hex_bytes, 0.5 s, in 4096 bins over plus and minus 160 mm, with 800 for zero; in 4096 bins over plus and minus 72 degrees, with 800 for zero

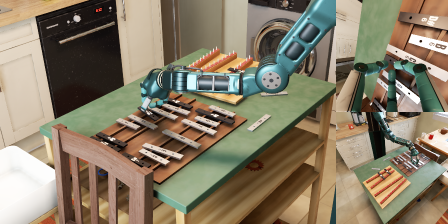R -105 745 1406, -38 82 43, 48 57 -67, 15, tips 0 -19 150, 12 7 150, -13 7 150. Base. Camera 802, -2 48 87, 100 5 0

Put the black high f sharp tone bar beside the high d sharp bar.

82383B872800800800D8D8007958408B286785F75485E85E800800800
